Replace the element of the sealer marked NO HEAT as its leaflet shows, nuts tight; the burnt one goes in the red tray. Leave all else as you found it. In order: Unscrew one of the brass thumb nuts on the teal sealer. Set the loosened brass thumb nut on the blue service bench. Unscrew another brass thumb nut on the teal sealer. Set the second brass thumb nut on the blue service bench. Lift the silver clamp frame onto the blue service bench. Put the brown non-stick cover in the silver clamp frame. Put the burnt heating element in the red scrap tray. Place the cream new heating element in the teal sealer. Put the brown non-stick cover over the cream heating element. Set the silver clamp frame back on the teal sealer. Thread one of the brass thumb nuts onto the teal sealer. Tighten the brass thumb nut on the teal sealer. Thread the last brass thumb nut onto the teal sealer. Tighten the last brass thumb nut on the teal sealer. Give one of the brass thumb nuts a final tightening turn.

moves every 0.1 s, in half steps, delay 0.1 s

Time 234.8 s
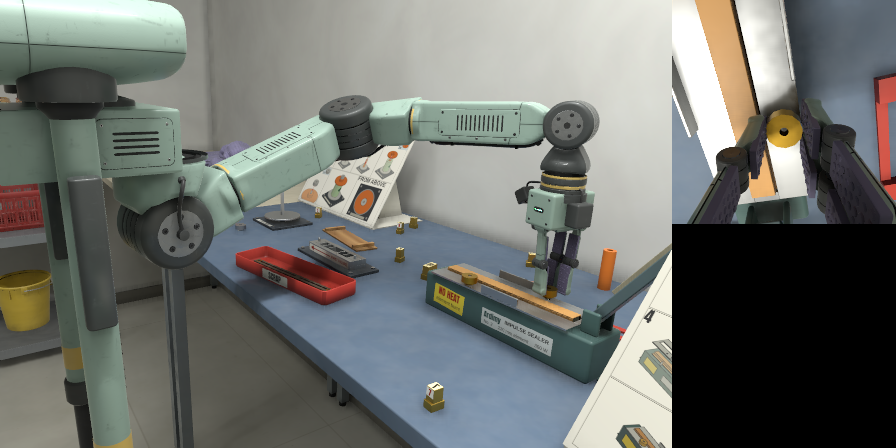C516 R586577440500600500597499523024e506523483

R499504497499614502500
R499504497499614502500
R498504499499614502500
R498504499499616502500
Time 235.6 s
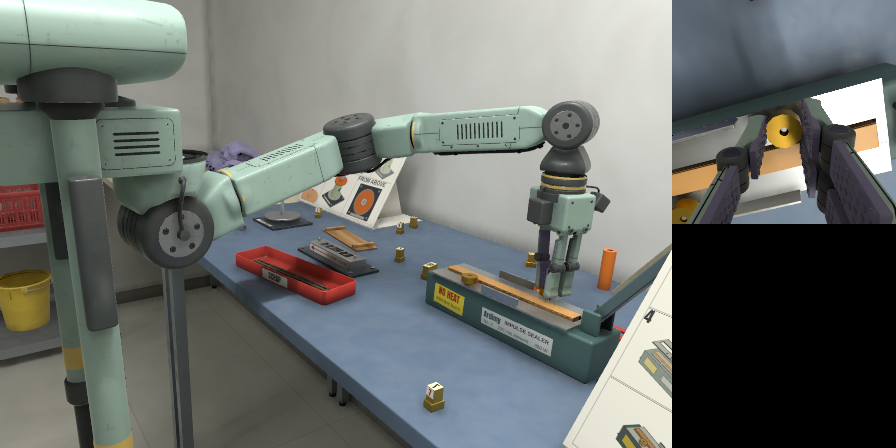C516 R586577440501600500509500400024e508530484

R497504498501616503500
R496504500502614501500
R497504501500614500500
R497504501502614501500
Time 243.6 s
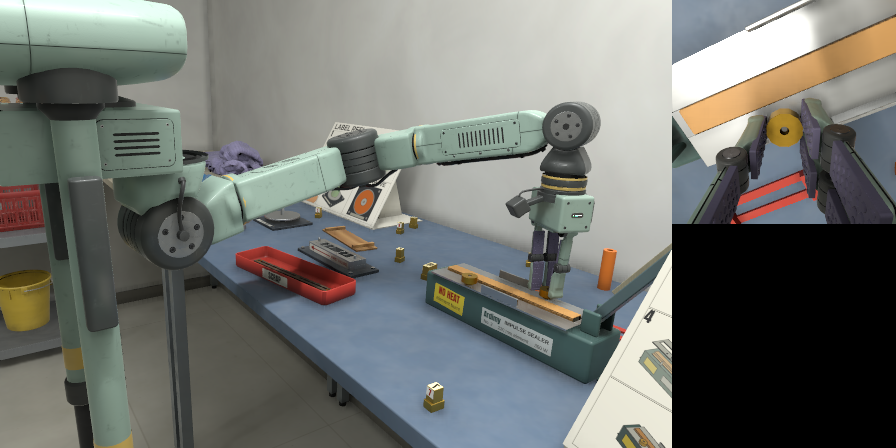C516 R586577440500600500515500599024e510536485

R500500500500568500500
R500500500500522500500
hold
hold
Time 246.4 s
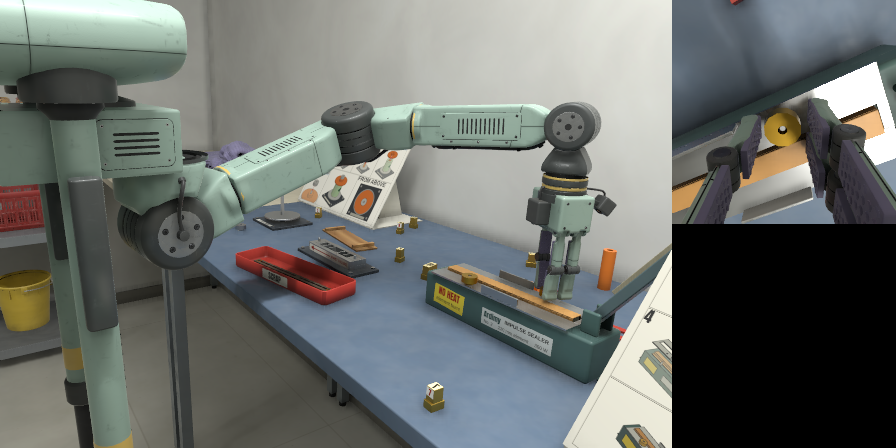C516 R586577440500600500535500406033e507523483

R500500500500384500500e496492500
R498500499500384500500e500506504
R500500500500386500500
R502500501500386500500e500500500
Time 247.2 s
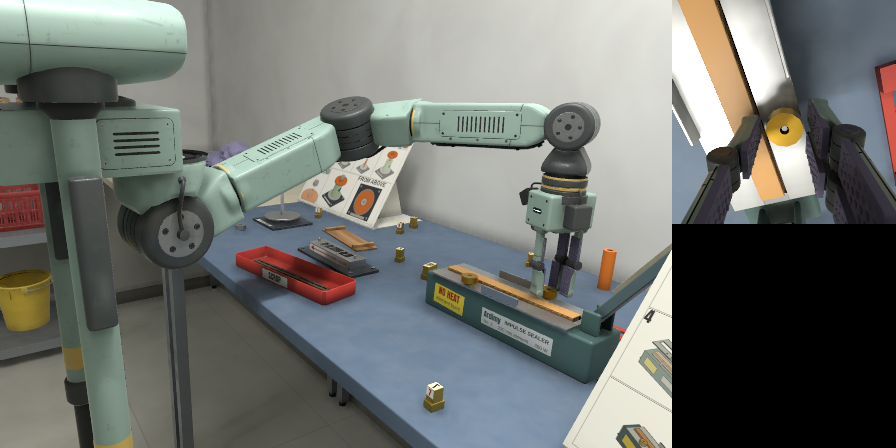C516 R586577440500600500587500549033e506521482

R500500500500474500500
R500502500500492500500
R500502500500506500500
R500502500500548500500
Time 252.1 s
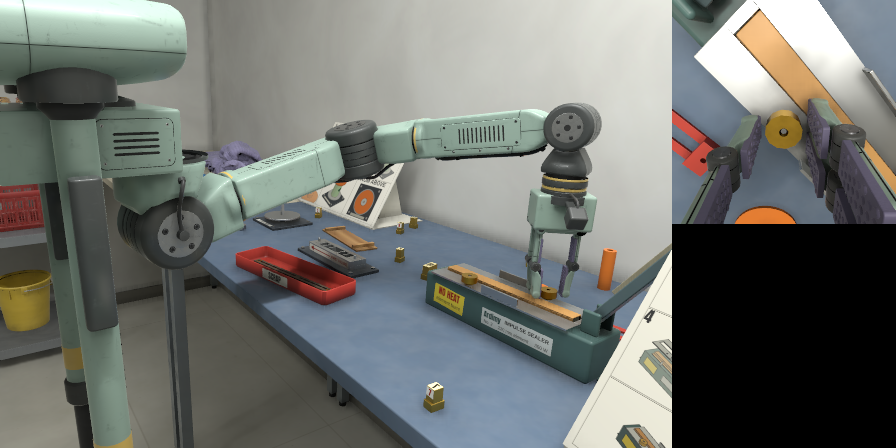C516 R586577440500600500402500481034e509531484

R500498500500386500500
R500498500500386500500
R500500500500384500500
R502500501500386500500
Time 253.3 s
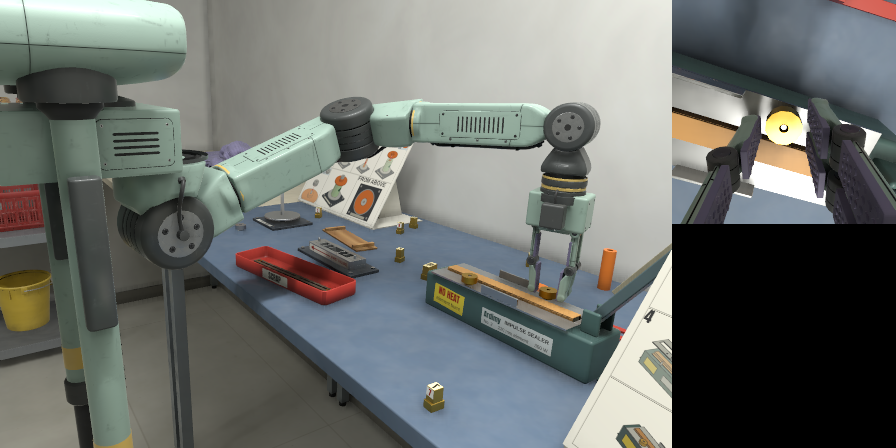C516 R586577440500600500590500457034e507522483

R500500500500386500500e501506503
R500502500500386500500
R500500500500392500483
R500498500500430500500
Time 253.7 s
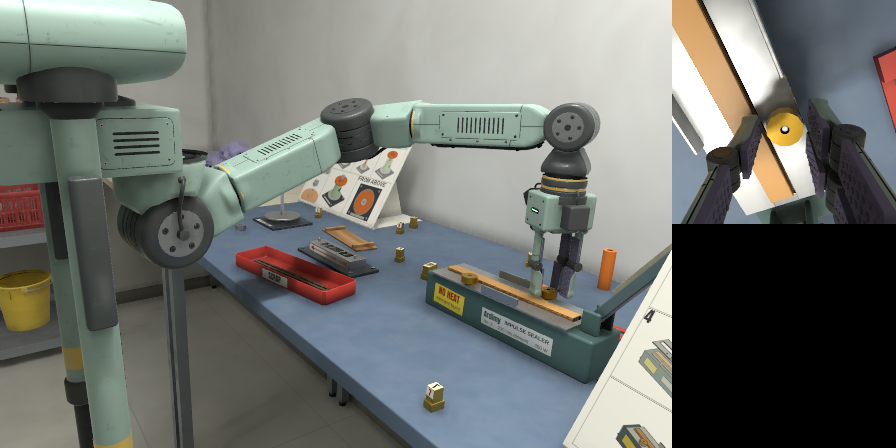C516 R586577440500600500592500540034e506521482

R500498500500472500500
R500500500500494500500
R500502500500506500500
R500500500500548500500
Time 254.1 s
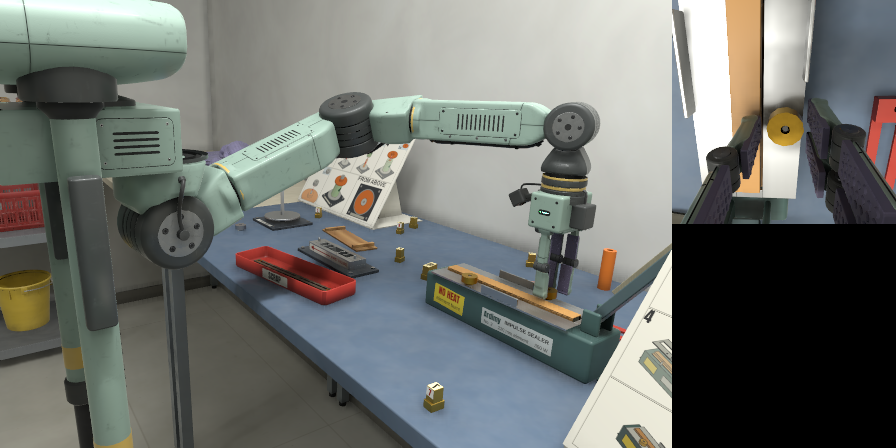C516 R586577440500600500581500559033e506521482

R500500500500592500500
R500500500500610500500
R500500500500616500500
R501500498500616500500
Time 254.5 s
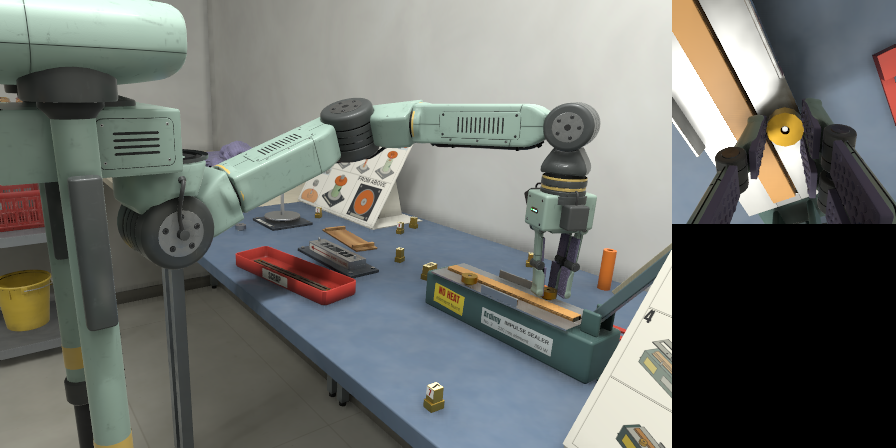C516 R586577440500600500600500496025e507524483

R501500498500618500500
R501500498500616500500
R501500498500614500500
R501500498499616502490
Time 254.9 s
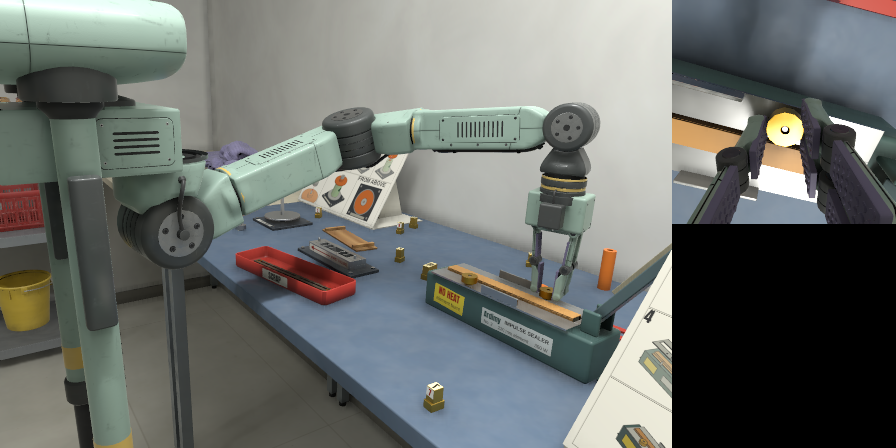C516 R586577440500600500560500420024e508528484

R501500498499616502500
R499500497500618500500
R499500497500616500500
R499500497500616500500
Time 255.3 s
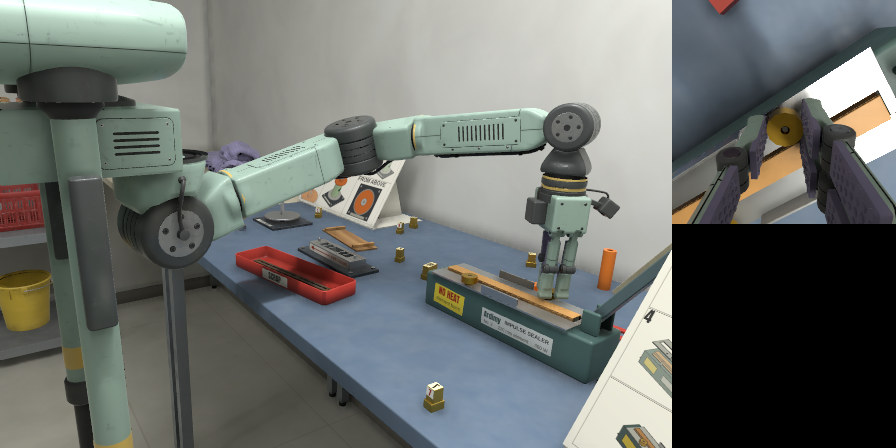C516 R586577440500600500478500403024e509531485

R499500497500616500500
R499500497500618500500
R499500497500618500500
R498500496500618500500
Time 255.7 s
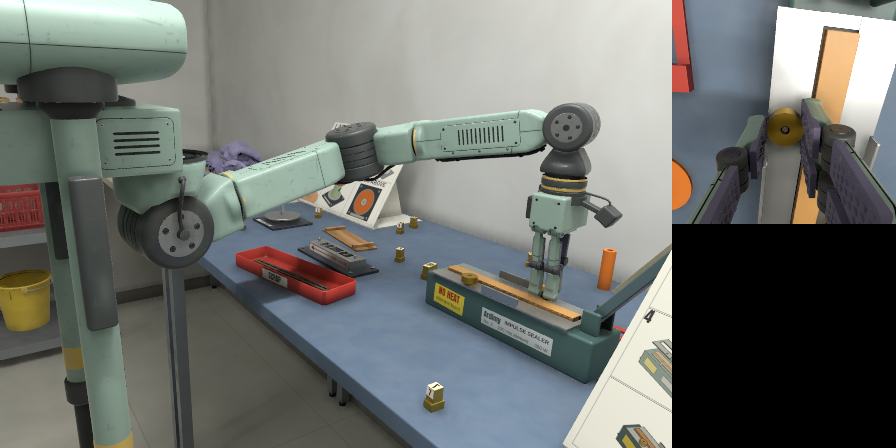C516 R586577440500600500411500455024e509534485

R498500496500614500500e504518500
R498500496500614500500
R497500498500616500500e500496500
R498500499500616500500e498486499
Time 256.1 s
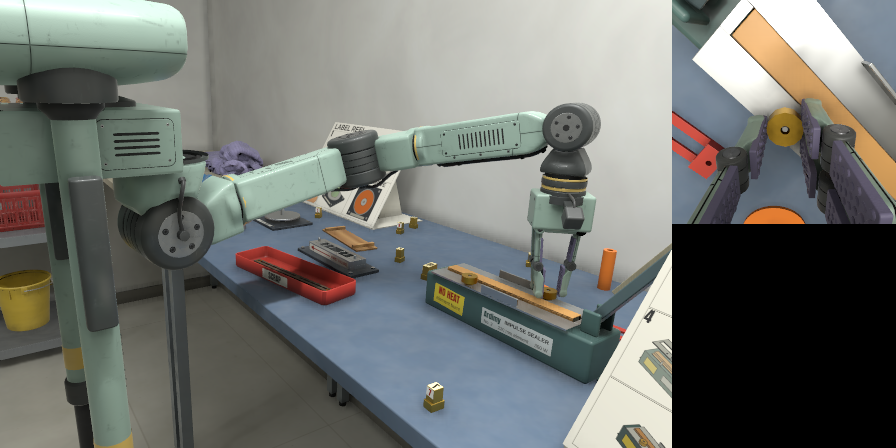C516 R586577440500600500408500539024e510536485

R498500499502618501500
R498500499502614501500
R498500499500618500500
R498500499500616500500
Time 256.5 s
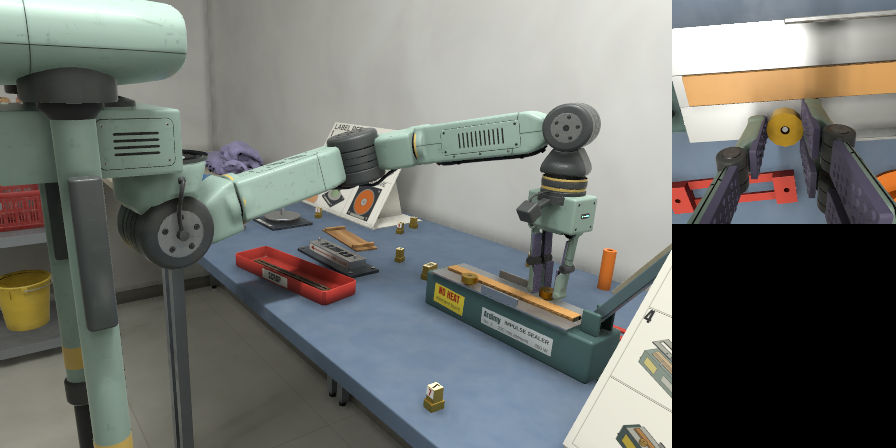C516 R586577440501600500472500596024e510536485

R498500499502606501500
R498500499502568501500
hold
hold
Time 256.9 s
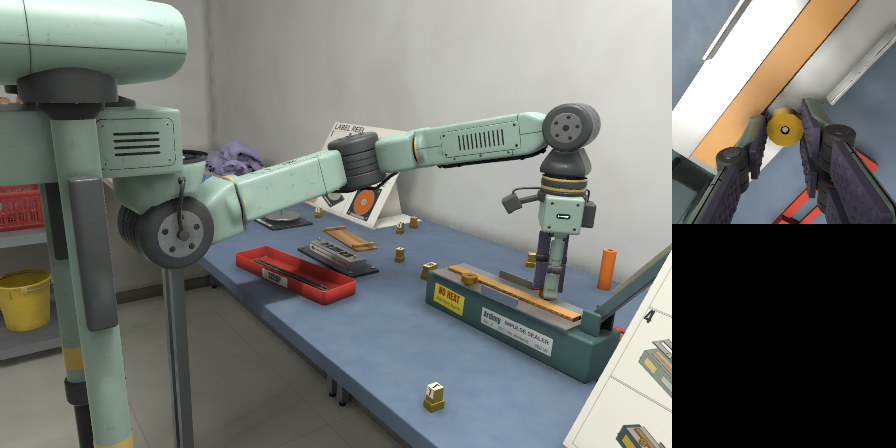C516 R586577440500600500533500594024e510537485

hold
R500500500500500500510
R500500500500500500509
hold
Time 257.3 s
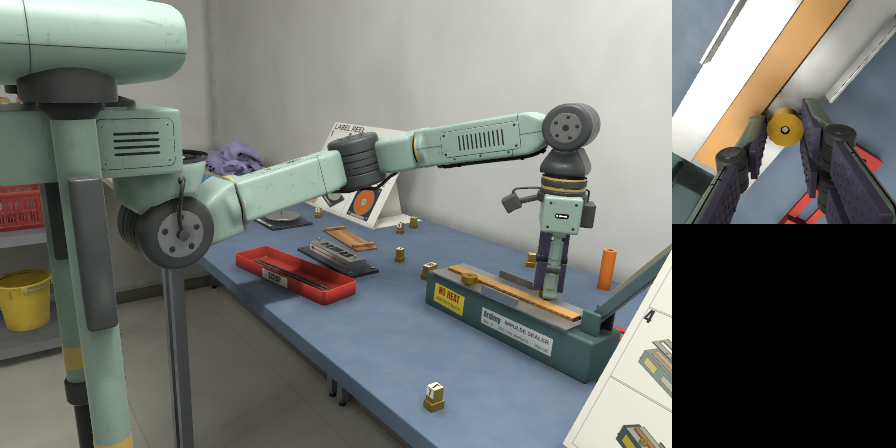C516 R586577440500600500534500594030e510537485

hold
R500500500502474501500
R500500500500430500500
R500500500500400500500
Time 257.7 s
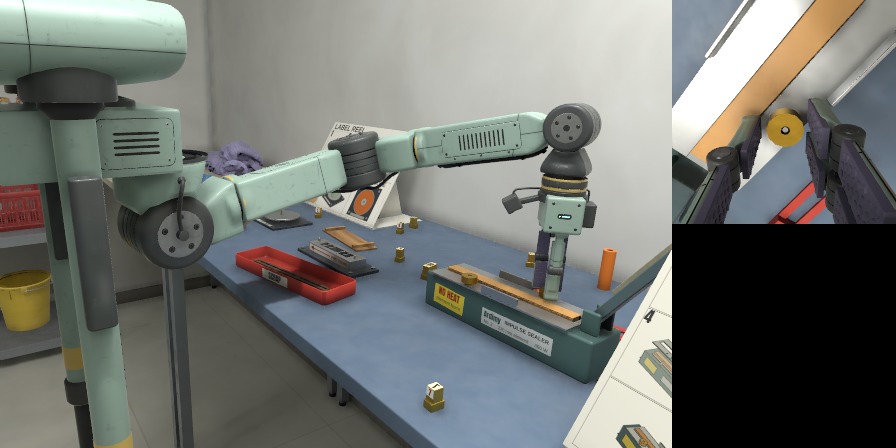C516 R586578440500600500500500600033e510536485

R499500502500392500500
R500500500500390500500
R500500500500388500500
R500500500500392500500
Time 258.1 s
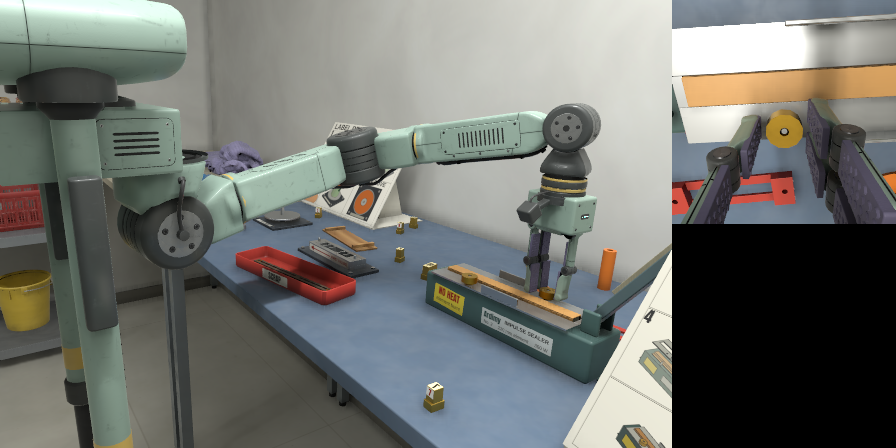C516 R586578440500600500434500575033e510534485

R500498500500390500500
R500498500500392500500
R500500500500390500500
R500502500500388500500
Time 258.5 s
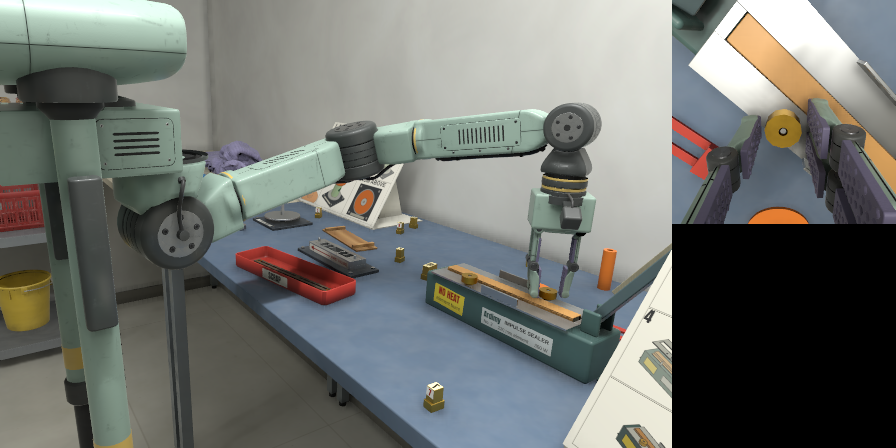C516 R586577440500600500400500500033e509532484

R500500500500392500500
R500498500500392500500
R500500500501388498500
R500502500500390500500
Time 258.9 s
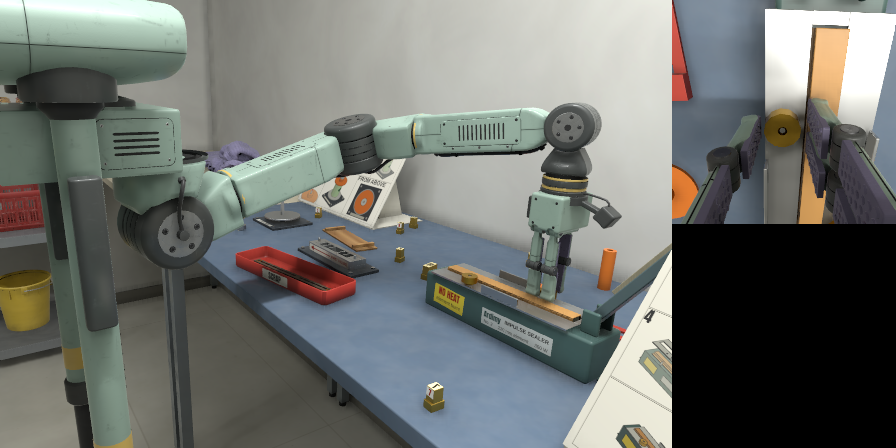C516 R586578440500600500432500427033e508529484

R500500500500388500500
R500498500500392500500
R500498500500390500500
R500500500500412500483
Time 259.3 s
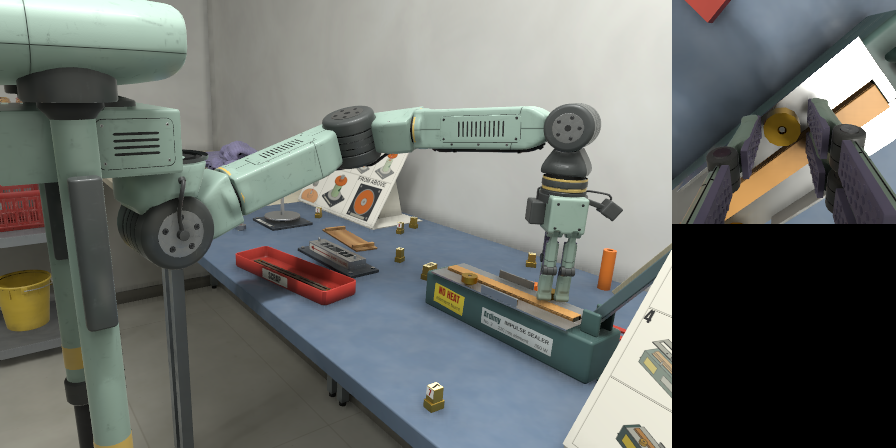C516 R586577440500600500508500400033e507525483

R500502500500456500500
R500500500500488500500
R501500498500498500500
R501500498500524500500
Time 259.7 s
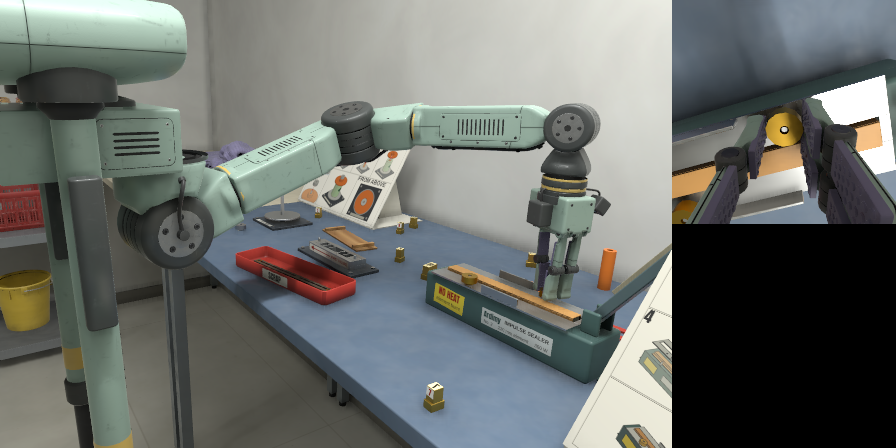C516 R586578440500600500528500404025e507524483

R501500498500572500500
R501500498498606499500
R499500497498618499500
R499500497500618500500
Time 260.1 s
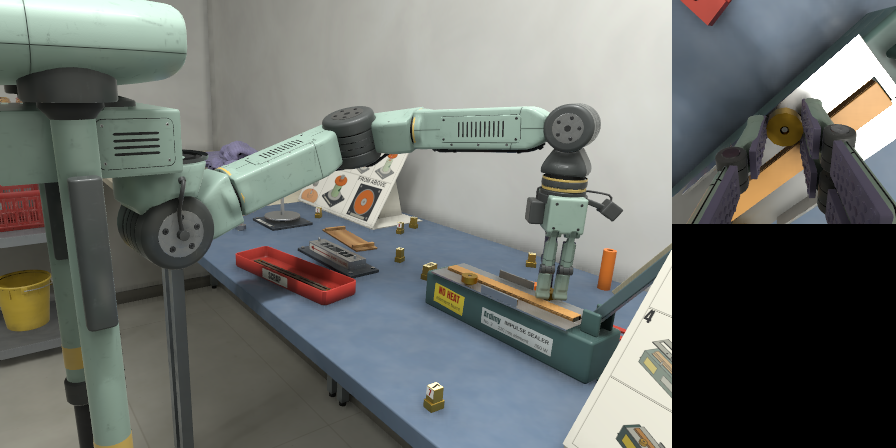C516 R586578440500600500462500407025e508527484

R499500497500618500500
R499500497500620500500
R499500497499620502500
R499500497499620502500
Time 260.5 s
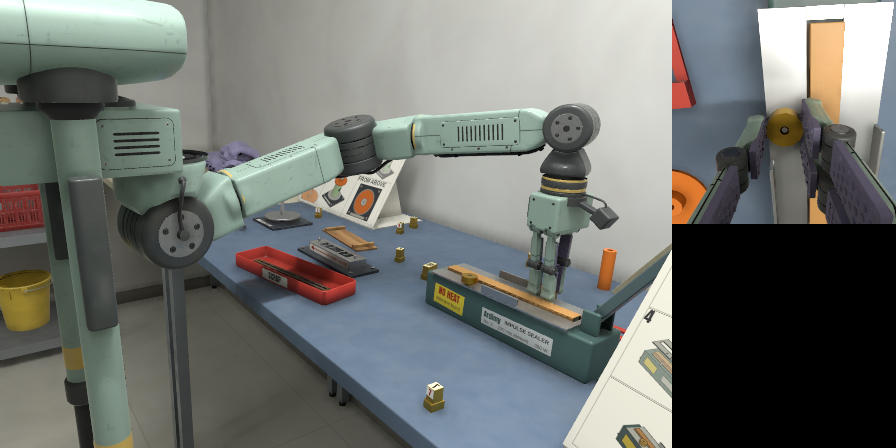C516 R586578440500600500405500470025e509530484

R498500499500618500500
R498500499500620500500
R500500500500618500500
R500500500500618500500
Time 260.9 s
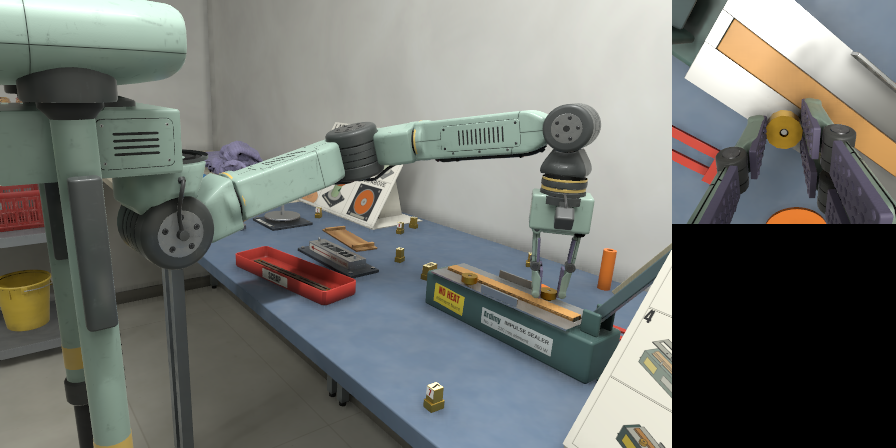C516 R586578440500600500415500553026e509533485

R500500500500620500500
R498500499500622500500
R500500500500620500500
R501500498500594500500
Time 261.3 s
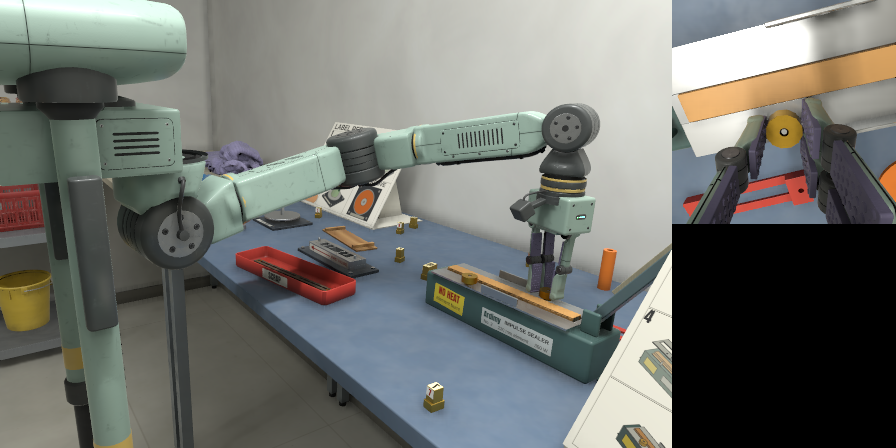C516 R586578440500600500487500599026e510536485

R501500498500546500500
hold
hold
R500500500500530500500
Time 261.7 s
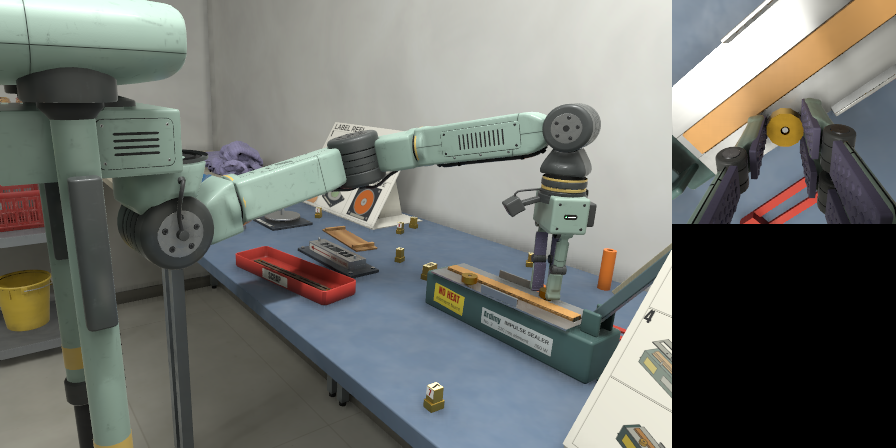C516 R586578440500600500507500600024e510536485

R500500500500554500500
R500500500500542500500
hold
hold
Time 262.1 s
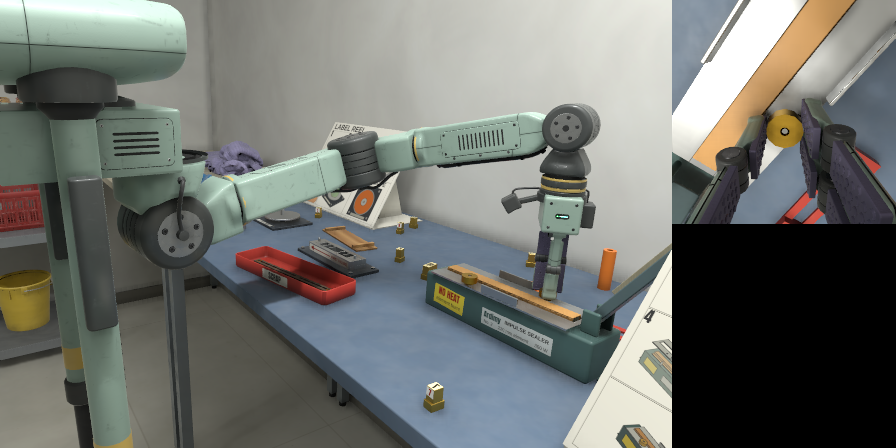C516 R586578440500600500532500595024e510537485

R501500498500500500490
R501500498500500500512
hold
hold
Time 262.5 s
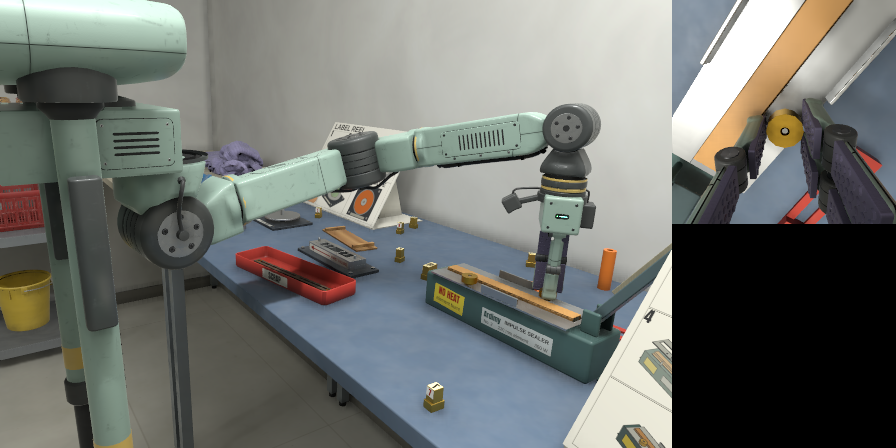C516 R586578440500600500533500595032e510537485

hold
R499496502500498500500
R499478502500488500500
R500460500500474500500
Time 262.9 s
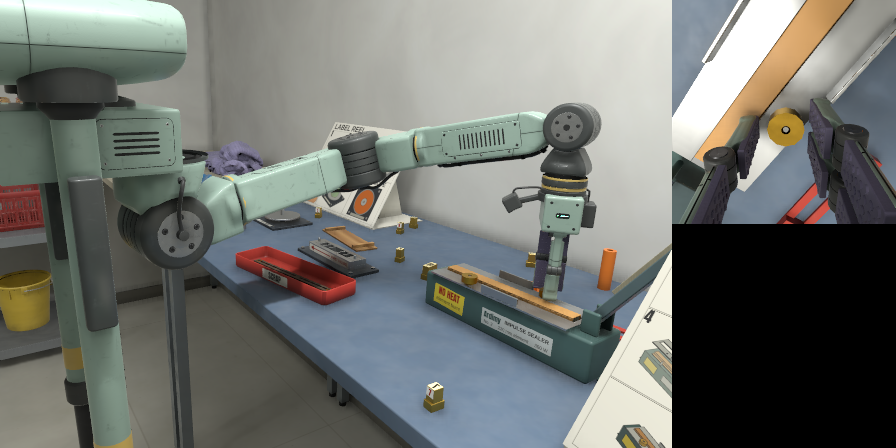C516 R586576440500600500529500596036e510536484

R497452501500442500500
R492456505500412500500
R481472512500398500500
R471488515500392500500
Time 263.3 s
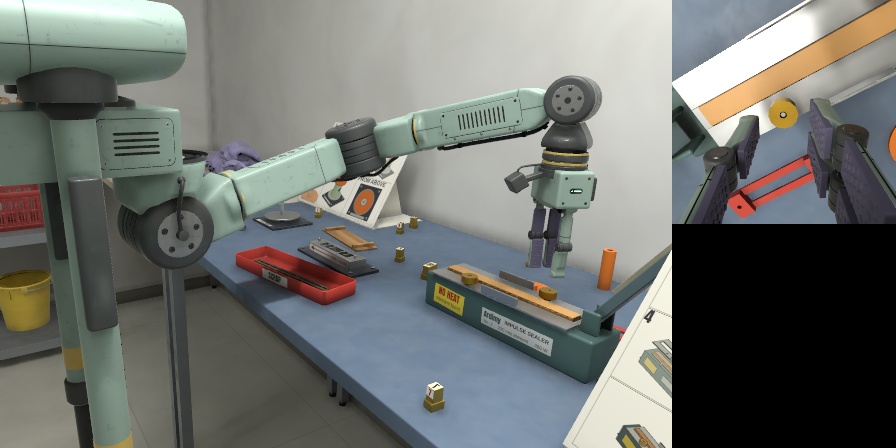C516 R584567441500600500471500596036e508530485

R468498517500394500500
R468500517500394500500
R467500519500394500500
R465500518499392502500
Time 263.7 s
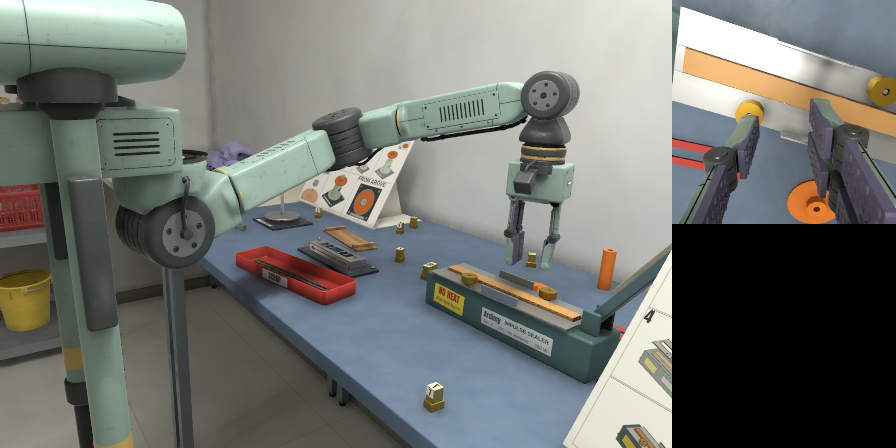C516 R576567445501600500407500537036e502526491

R467500519499392502500
R467500519500390500500
R468500517500394500500
R467500519499394502500
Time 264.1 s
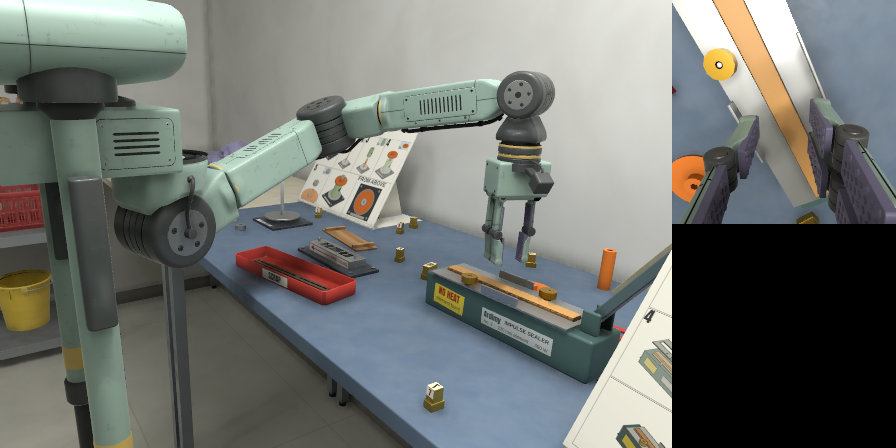C516 R569567449500600501406501467036e494521496

R465500518499392502500e466484521
R465498518500392500500e471500524
R468500517500394500500e470496521
R469504518500392500500e474504522
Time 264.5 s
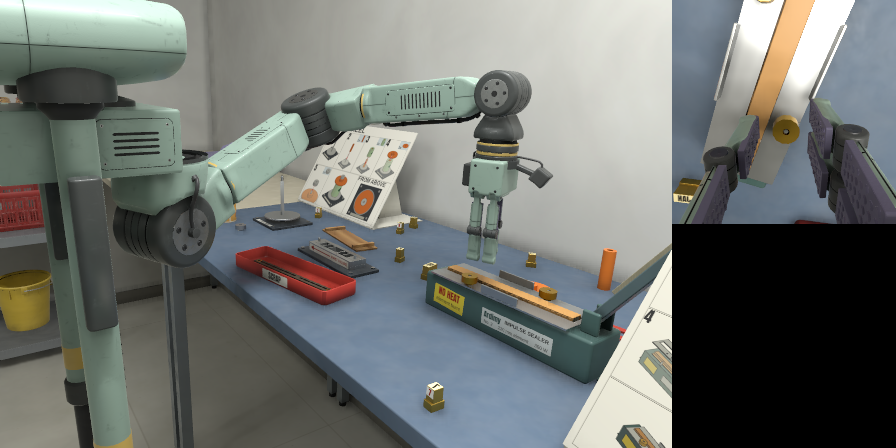C516 R562567453500600500460500408036e486519501

R478516512500400500500e481510519
R487532506500410500500e488506511
R496536502499438502500e497514508
R500530500500466500500e505530510
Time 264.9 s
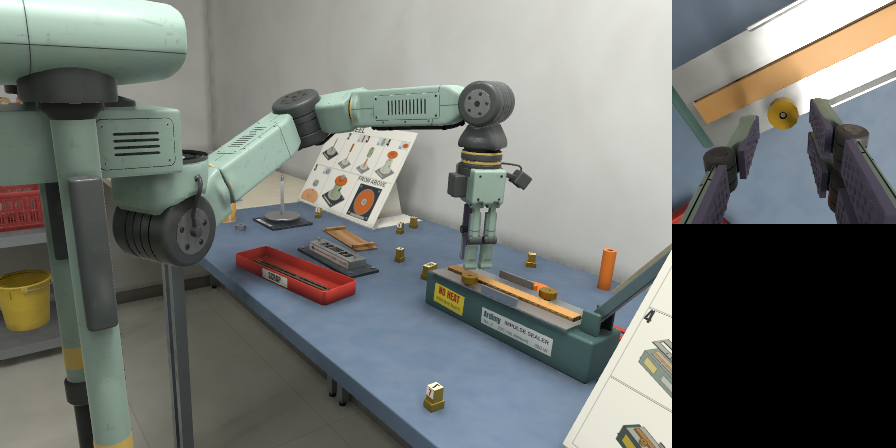C516 R558572454500600500522500402036e484521504

R500530500500484500500e505530510
R500526500500496500480
R500516500
R500506500
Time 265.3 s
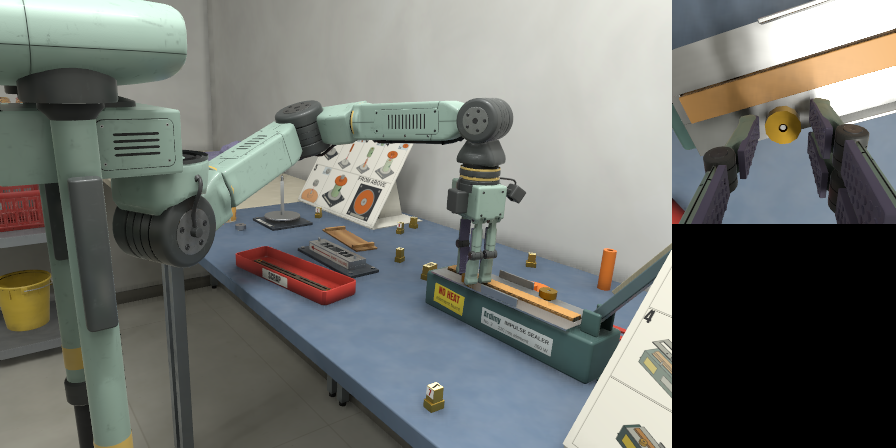C516 R558577454500600500529500404029e484525506

hold
hold
hold
hold
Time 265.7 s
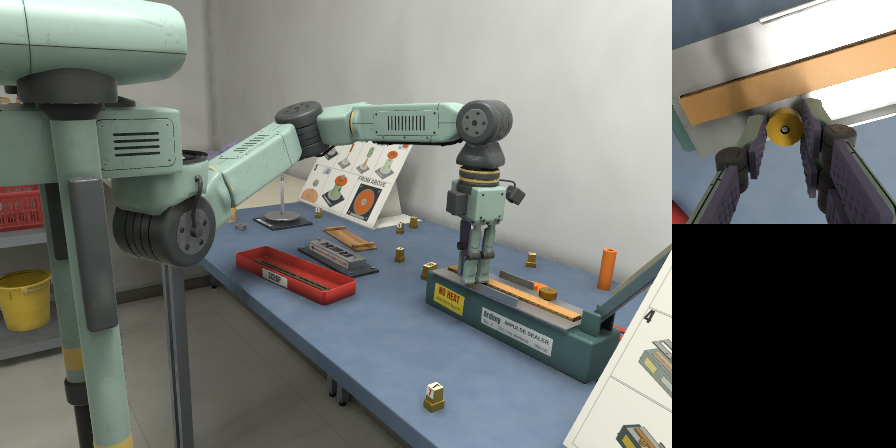C516 R558577455500600500529500404025e484525506

hold
hold
hold
R501500498500548500500
R501500498500598500500
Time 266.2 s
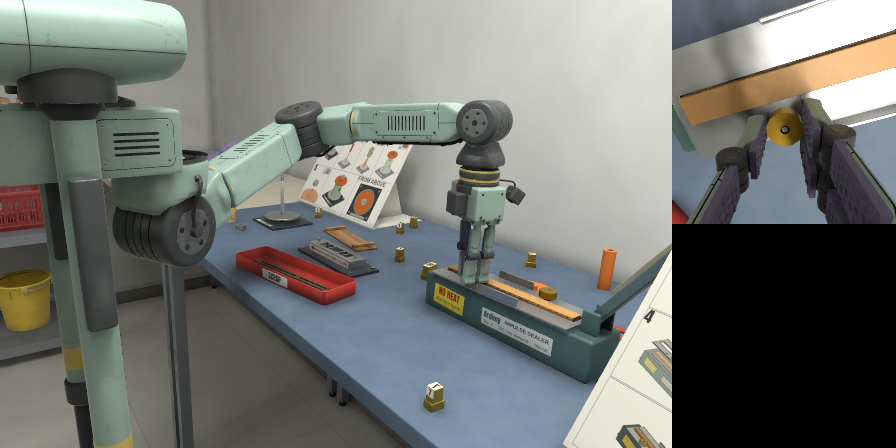C516 R558577455500600500515500401024e485526506

R499500497500616500500
R499500497500616500500
R499500497499616502500
R499500497499620502500
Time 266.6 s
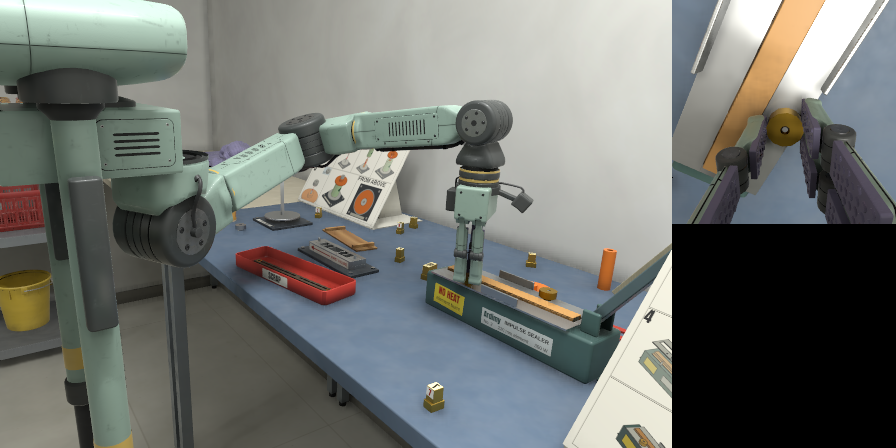C516 R558577455500600500435501424024e486532507

R499500497499618502500e499502502
R498500499500620500500
R497500501500620500500e500500500
R499500502500620500500e498492499
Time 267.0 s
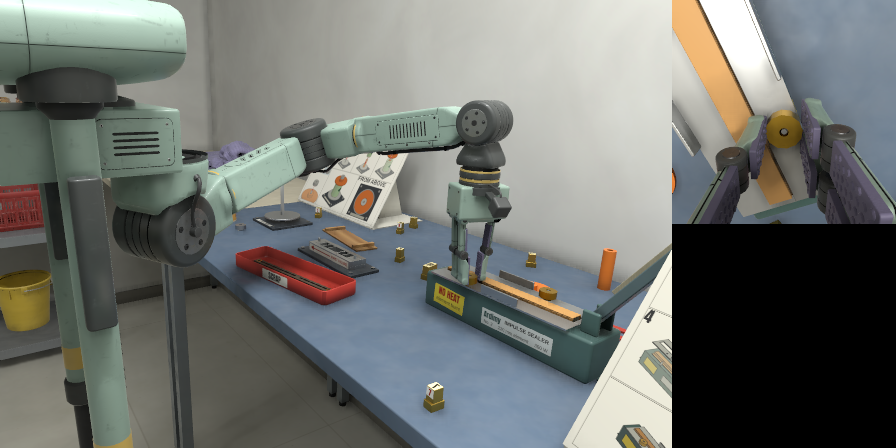C516 R558578454500600500400500502025e487533507

R499500502502618501500
R500500500500620500500e506508499
R498500499500616500500e498494499
R500500500500618500500
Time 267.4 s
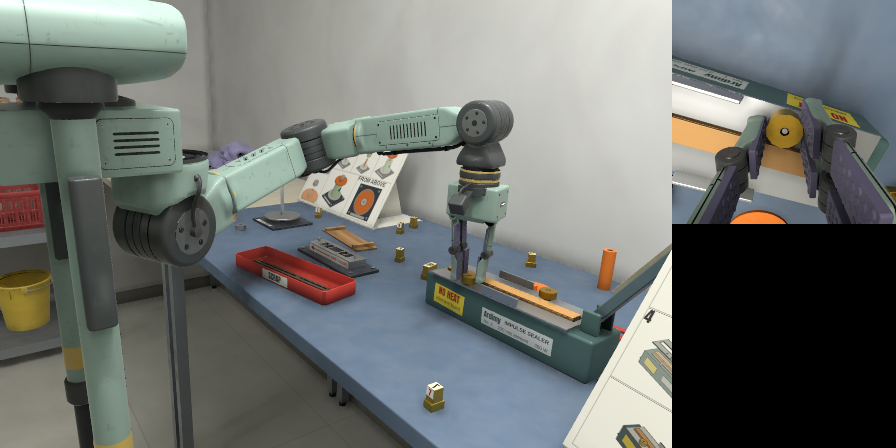C516 R558578454500600500445500584026e487533507

R500500500500618500500e504510500
R498500499500612500500e498492499
R500500500500568500500
R503500499500528500500
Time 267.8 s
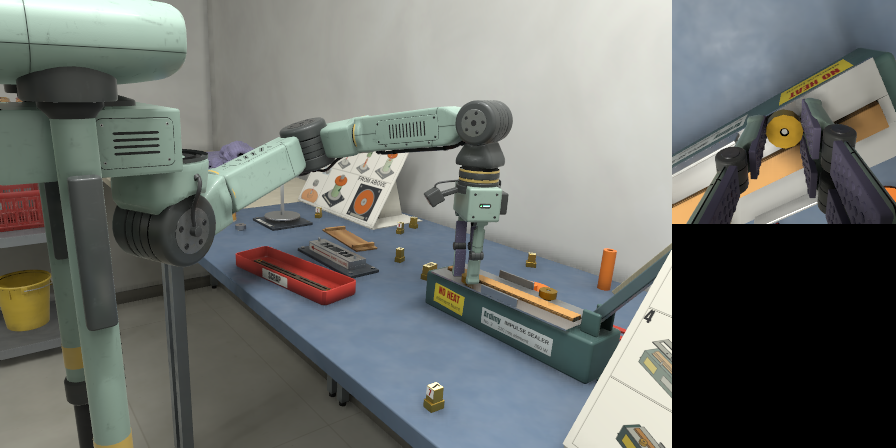C516 R558578455500600500505500600025e486532507

hold
R501500498
R501500498501506498500
R501500498501530498500
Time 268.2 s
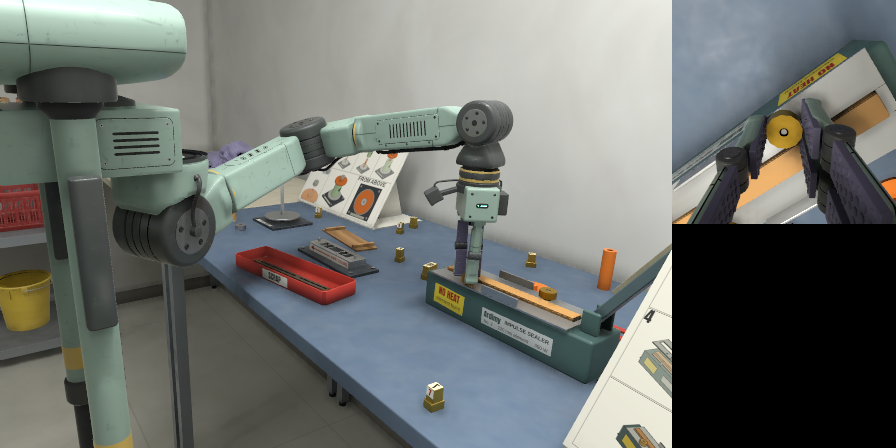C516 R558578455500600500510500599025e487533507

R501500498500552500500
R501500498500542500500
hold
hold
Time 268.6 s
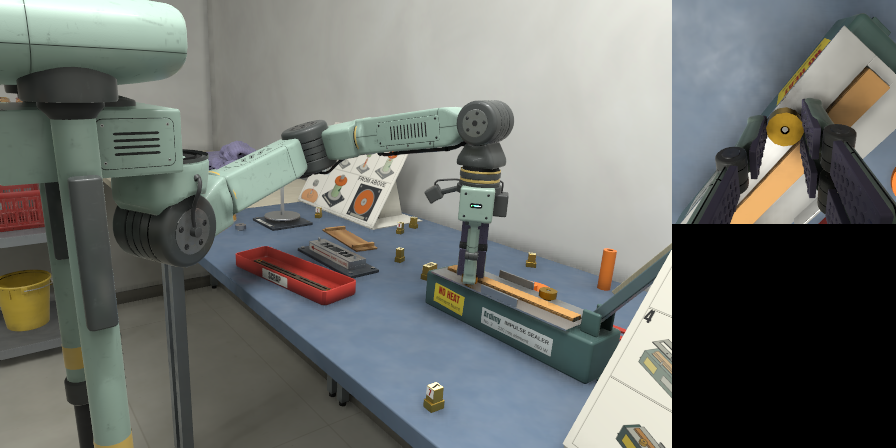C516 R558578454500600500532499595024e487534507

hold
R500500500500500500512
hold
hold
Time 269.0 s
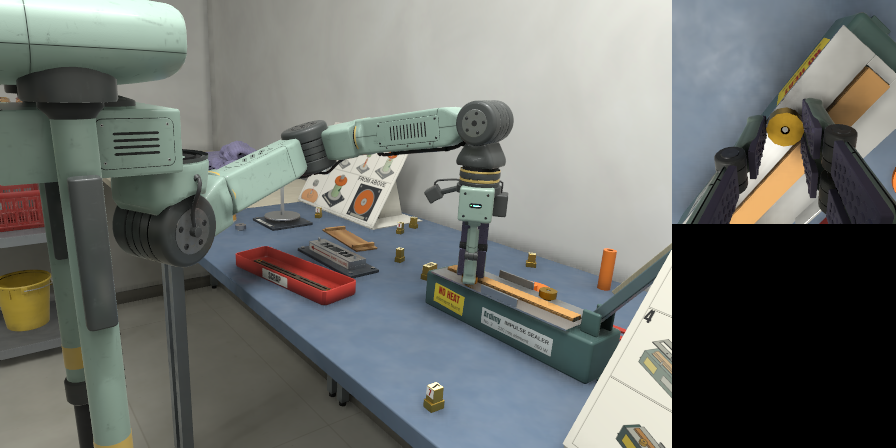C516 R558578454500600500532500595032e487534507

hold
R500486500500498500540
R500460500500490500540
R492436490500470500540
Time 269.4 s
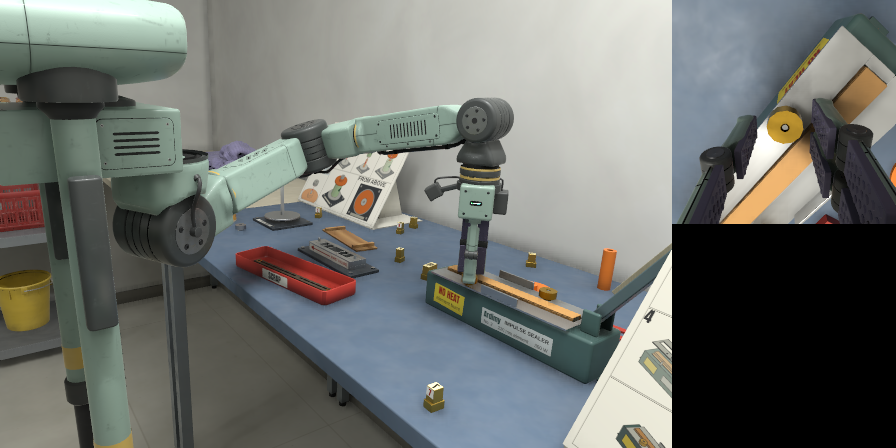C516 R558574454500600500529500596047e487532506

R481426474500444500500
R472426458500426500500e491432477
R467434448499420502500e487430475
R467448451499430502500
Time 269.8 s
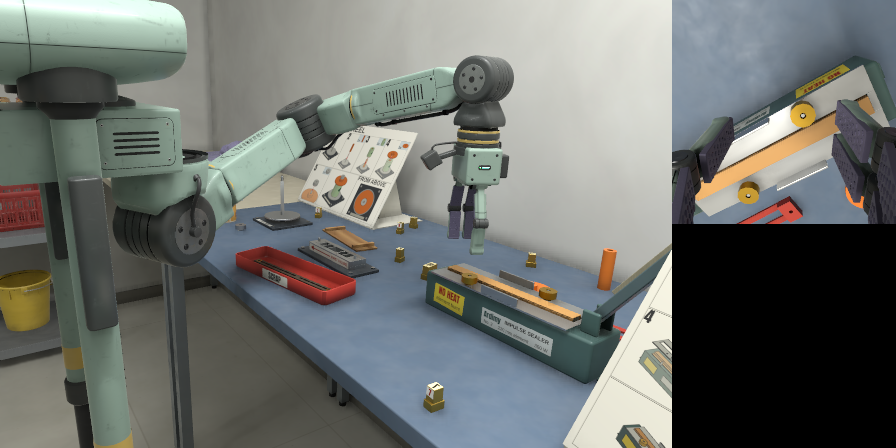C516 R553558446500600500480500598080e485519502

R476464463500448500500
R487478480500468500500
R495492492
hold
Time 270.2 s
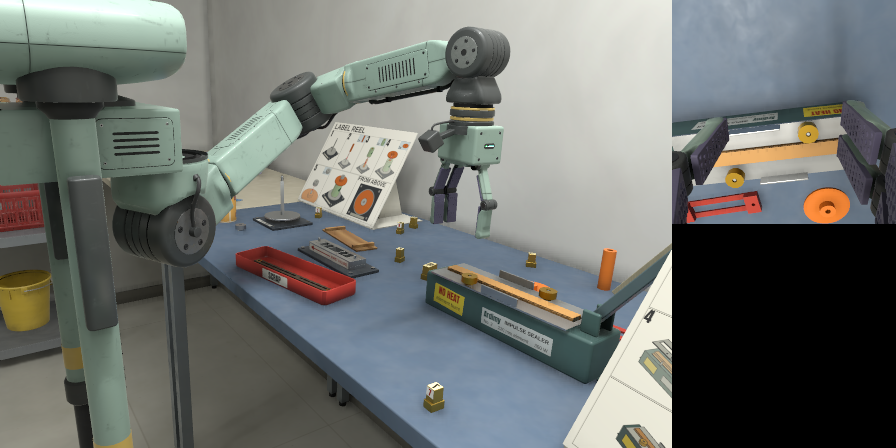C516 R549553441500600501455499589080e484512499

R500502500
hold
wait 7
R500500500500498500500
hold
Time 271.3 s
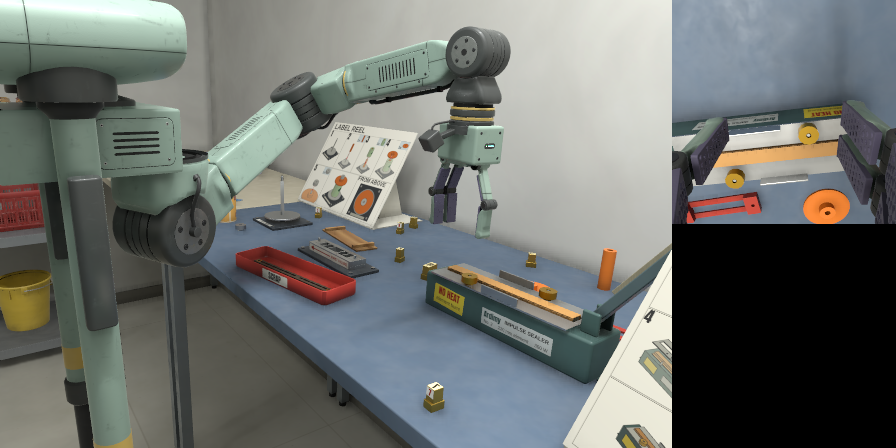C516 R549553441500600500455500589080e484513499

hold
hold
hold
hold
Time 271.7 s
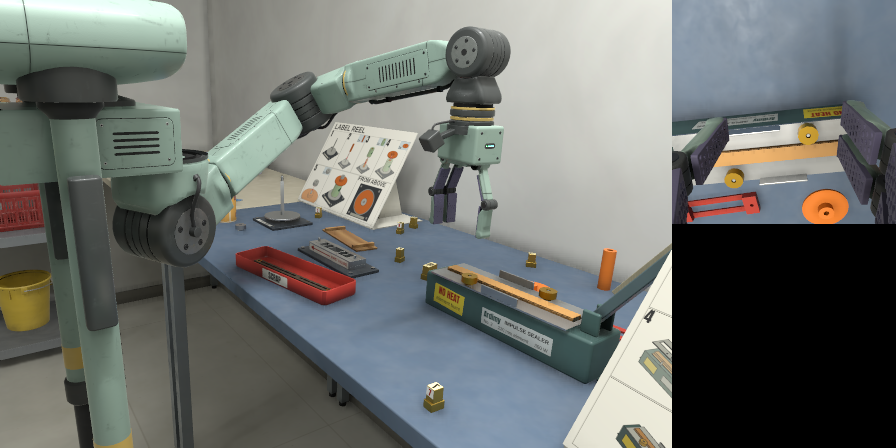C516 R549553441500600500455500589080e484513499

done
